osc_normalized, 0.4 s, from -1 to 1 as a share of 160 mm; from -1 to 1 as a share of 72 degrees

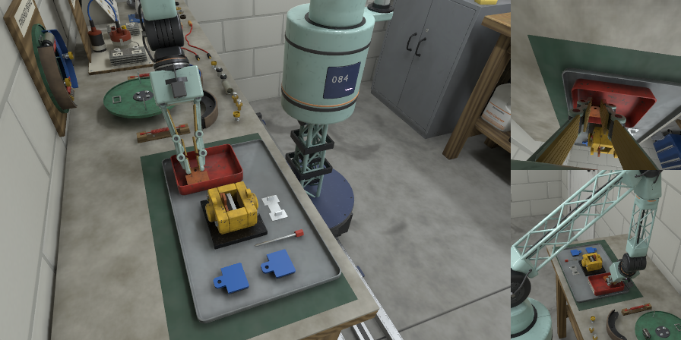R 337 -557 40, 57 0 -82, 0 100 0, 21. Base. Camera 1028 -633 637, -69 25 -68, 34 94 1

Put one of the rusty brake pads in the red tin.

[-0.002, -0.001, -0.004, -0.001, -0.003, 0.000, 0.59, 0.000, 0.000, 0.000]
